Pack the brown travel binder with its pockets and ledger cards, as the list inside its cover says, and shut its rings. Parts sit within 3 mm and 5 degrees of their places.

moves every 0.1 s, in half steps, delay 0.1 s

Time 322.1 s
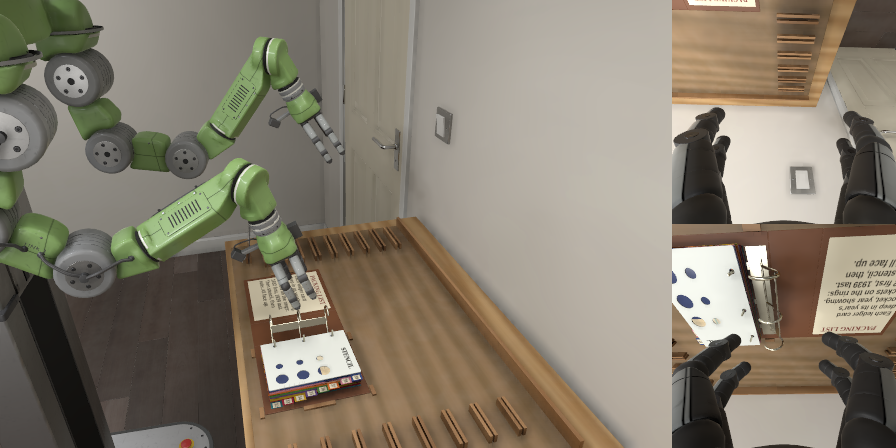C528 R480644461538592509476501597088t519445647i518549647m482549647r482452647e388613430 L495597542548587513475499597126t518575646i518426646m482426647r482574647e411597528

R450502584512500462500t500509500i500495500m500496500r500505500
R447502585512500462500t500509500i500496500m500496500
R447502585510498463500t500504500i500499500m500499500r500501500
R448502583510498463500t500500499i500492499m500492499r500507499
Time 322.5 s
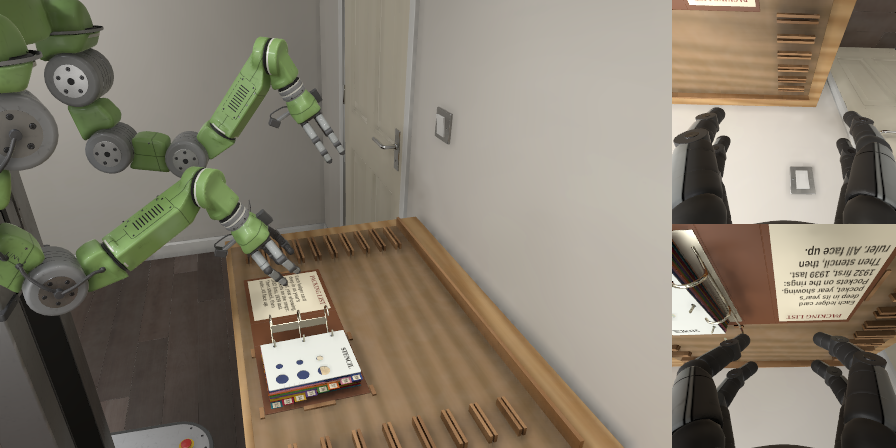C528 R471644480561578515476501597068t519456647i518540647m482541647r482460647e376618423 L495597542548587513475499597126t518575646i518426646m482426647r482574647e411597528

R450502584512500462500t500501500i500499500m500499500r500501500
R449504586512500462500t500502500i500498500m500498500r500502500
R444510583510498463500t500507499i500494499m500494499r500506499
R438514581510498463500t500503500i500502500m500502500r500499500
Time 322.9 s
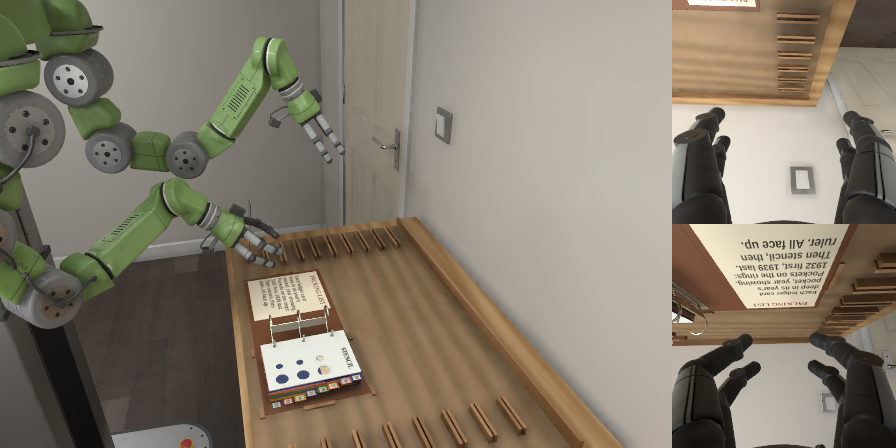C528 R461644498579558520476500597063t519458647i518537647m482537647r482463646e375622419 L495597542548587513475499597126t518575646i518426646m482426647r482574647e411597528

R431522576510500463500m500503500
R426528573510500463500
R424532572509500465500i500502500
R426534573510500468500
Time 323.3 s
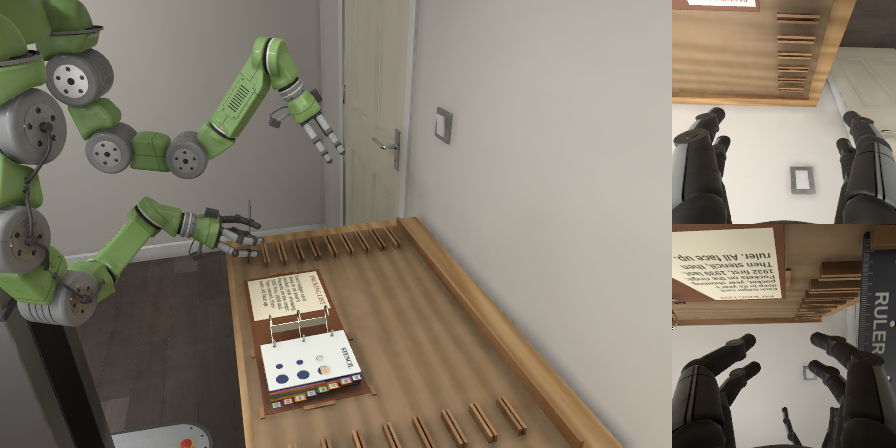C528 R447648514591534523476500597061t519461647i518538647m482538647r482463646e378626424 L495597542548587513475499597126t518575646i518426646m482426647r482574647e411597528

R433530573509500472500
R447524568506500480500
R466516554502498489500
R484508535
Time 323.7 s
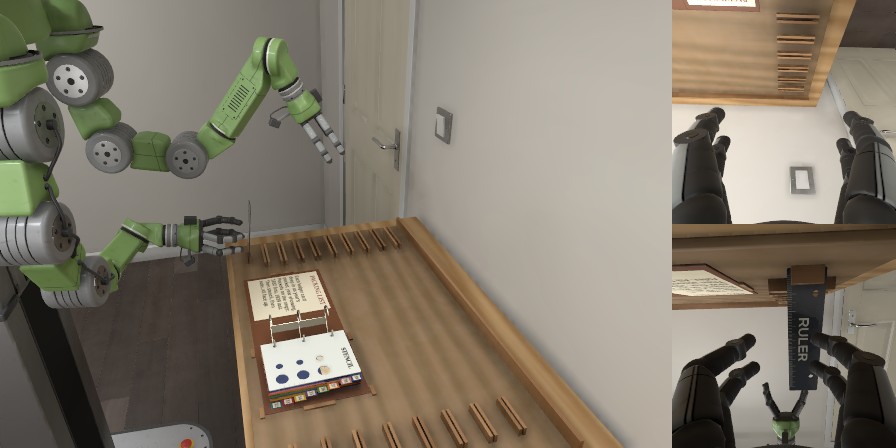C528 R434654530596513524476500597061t519461647i518539647m482538647r482462646e378628440 L495597542548587513475499597126t518575646i518426646m482426647r482574647e411597528

R494504515
R498500503502500501500
hold
hold
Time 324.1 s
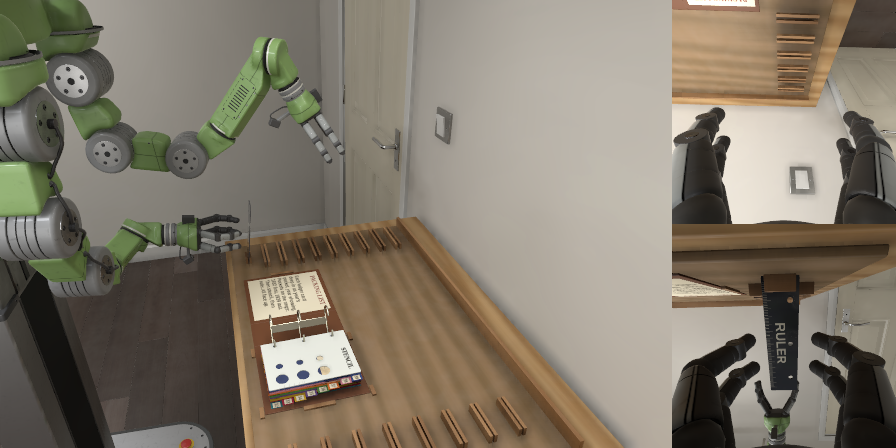C528 R432655535596511524476500597061t519461647i518539647m482538647r482462646e377627446 L495597542548587513475499597126t518575646i518426646m482426647r482574647e411597528

hold
hold
R498500496
hold
hold
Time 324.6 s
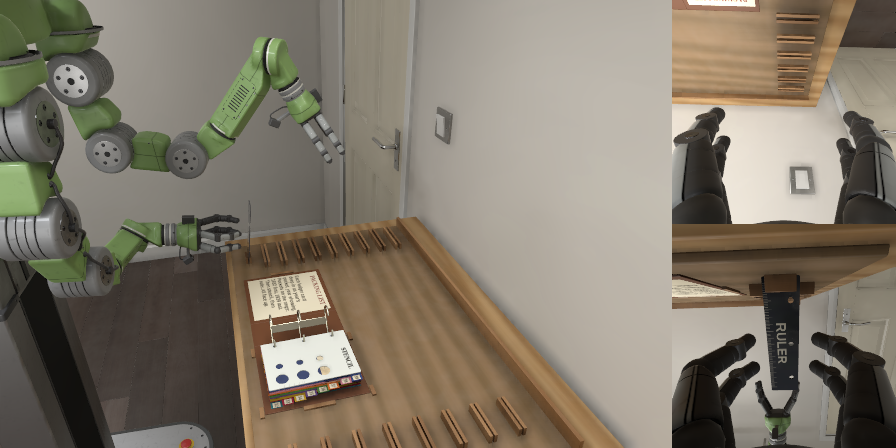C528 R432655534596511524476499597061t519461647i518539647m482538647r482462646e377627445 L495597542548587513475500597126t518575646i518426646m482426647r482574647e411597528

R499498497
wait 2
R503500499t500502500i500498500m500498500r500502500
R507500500t500506499i500492499m500492499r500508499
R515500503t500501500i500498500m500498500r500502500
